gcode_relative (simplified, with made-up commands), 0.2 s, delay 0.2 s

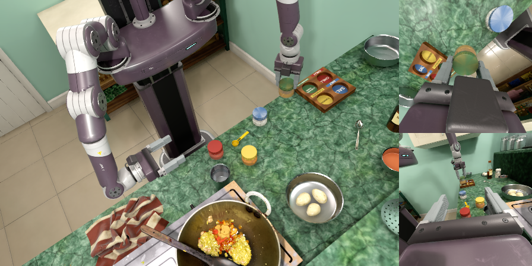R 400 -185 237, 4 100 -1, 100 -4 0, 86. L 368 338 153, 0 -1 -100, -85 -52 0, 57. Base. Camera 974 -307 1050, -56 22 -80, 55 82 -16

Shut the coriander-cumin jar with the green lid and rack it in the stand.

T1 G91 G1 X0.0 Y0.5 Z0.1
T2 G91 G1 X4.0 Y29.1 Z-9.1 A0.0 B0.0 C12.4 S47.5
